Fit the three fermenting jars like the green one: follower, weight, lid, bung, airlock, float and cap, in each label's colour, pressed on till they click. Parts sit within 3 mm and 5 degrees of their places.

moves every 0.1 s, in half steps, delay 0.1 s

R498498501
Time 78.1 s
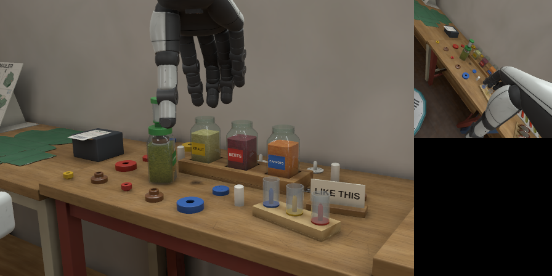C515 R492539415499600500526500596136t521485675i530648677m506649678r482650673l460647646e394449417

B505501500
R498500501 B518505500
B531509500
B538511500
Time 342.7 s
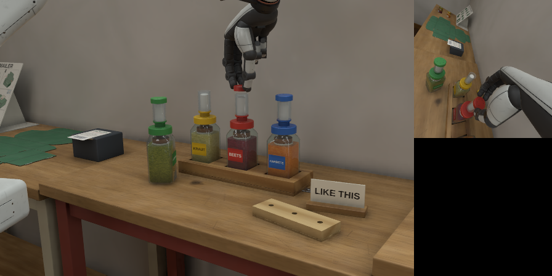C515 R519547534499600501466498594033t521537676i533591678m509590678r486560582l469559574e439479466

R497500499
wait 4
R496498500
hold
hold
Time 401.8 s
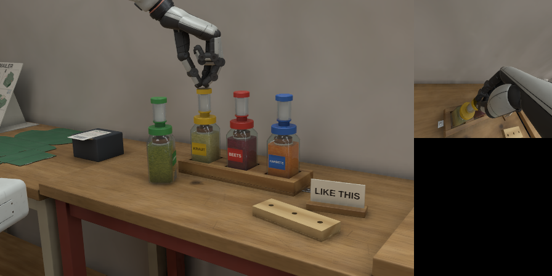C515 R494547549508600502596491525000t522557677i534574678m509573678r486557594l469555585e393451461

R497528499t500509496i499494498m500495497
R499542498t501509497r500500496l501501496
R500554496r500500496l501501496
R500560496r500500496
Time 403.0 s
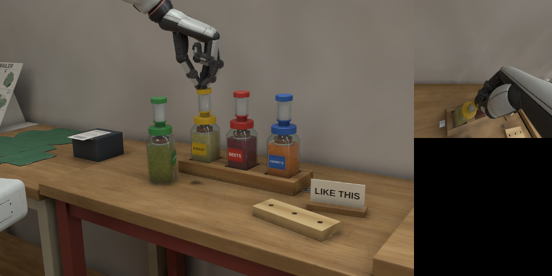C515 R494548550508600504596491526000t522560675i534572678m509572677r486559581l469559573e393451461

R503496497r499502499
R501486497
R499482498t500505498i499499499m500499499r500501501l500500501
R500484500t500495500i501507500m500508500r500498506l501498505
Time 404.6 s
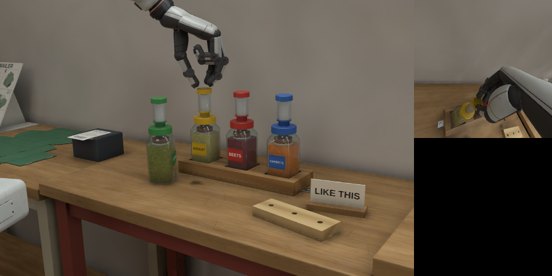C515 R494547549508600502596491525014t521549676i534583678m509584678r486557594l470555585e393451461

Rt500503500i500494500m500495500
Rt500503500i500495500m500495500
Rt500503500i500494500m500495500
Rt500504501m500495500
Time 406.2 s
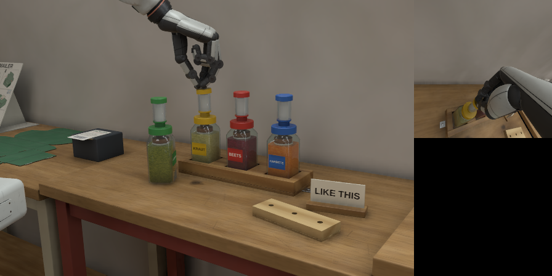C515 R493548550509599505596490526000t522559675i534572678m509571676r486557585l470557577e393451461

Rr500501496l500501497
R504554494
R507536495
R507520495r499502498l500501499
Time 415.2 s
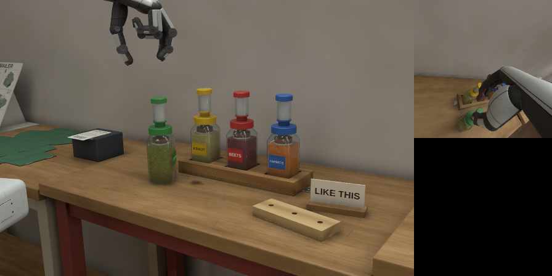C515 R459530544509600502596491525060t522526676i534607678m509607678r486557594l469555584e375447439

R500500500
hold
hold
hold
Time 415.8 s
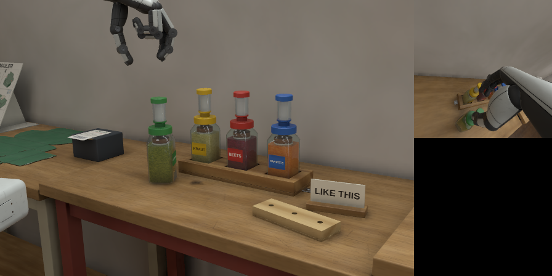C515 R459530544509600502596491525060t522526676i534607678m509607678r486557594l469555584e375447440

hold
R500500500
hold
hold
hold
R499500498
done
